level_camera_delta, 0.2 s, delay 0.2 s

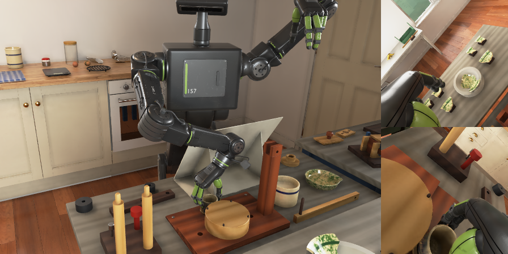R 78 675 982, 1 100 2, -88 2 -48, 49, tips 20 6 124, 24 71 125, 6 70 124, -10 43 56, -22 42 51. L 329 124 996, 1 100 0, -18 0 98, 96, tips 15 12 123, 23 -106 124, 6 -106 125, -10 -40 66, -22 -39 60. Base. Camera 1483, 1 37 93, 100 -3 0

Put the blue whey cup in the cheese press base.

R500500500500500500485t500524498i499493499m499488496r500499500l500500500 L545515519508505488500t500500500i500500500m500500500r500500500l500500500
